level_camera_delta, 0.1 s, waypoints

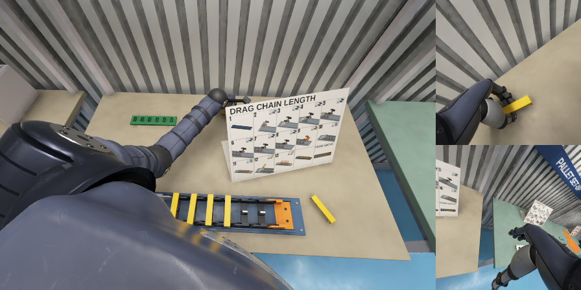R 582 330 19, 0 100 0, 55 0 84, 96, tips 15 -12 123, 21 106 124, 4 106 125, -13 107 122, -28 104 102. L 66 681 579, 17 98 -3, -20 0 -98, 17, tips 15 -30 125, 24 -61 126, 7 -62 125, -10 -40 66, -21 -39 59. Base. Camera 700, 0 86 51, 100 0 0

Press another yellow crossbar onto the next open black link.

R500500500t500500500 L500500500500500500483t502482494i499508497m499507497r500500498l500500497 B500500500
